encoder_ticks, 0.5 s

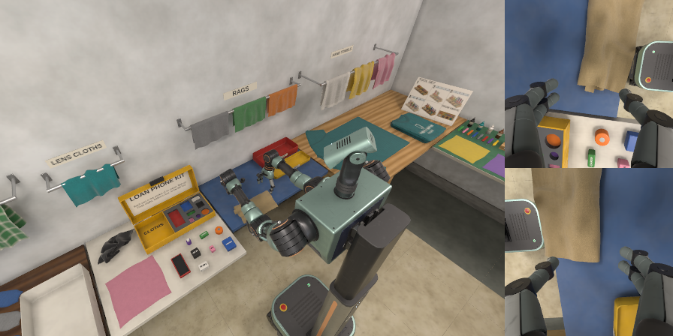R joints 39 -11 60 0 -97 7, 612 -107 872, 2 15 -99, 100 -1 2, 89, tips 0 -54 146, 12 53 147, -12 53 147. L joints 35 -10 73 5 -101 7, 613 104 916, 10 -24 -97, -99 -2 -10, 90, tips 0 54 146, 12 -53 147, -12 -53 146. Torso joints 763. Base. Camera -237 594 2072, 59 -42 -69, -60 -80 -3
2487,1925,2732,2051,946,2130,89,0,-54,146,12,53,147,-12,53,147,2449,1931,2879,2102,898,2131,90,0,54,146,12,-53,147,-12,-53,146,763,0,0,2048

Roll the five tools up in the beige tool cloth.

2480,1921,2712,2035,964,2131,90,0,-55,146,12,53,147,-12,53,147,2470,1923,2781,2067,941,2122,90,0,55,146,12,-53,147,-12,-53,147,763,0,0,2048
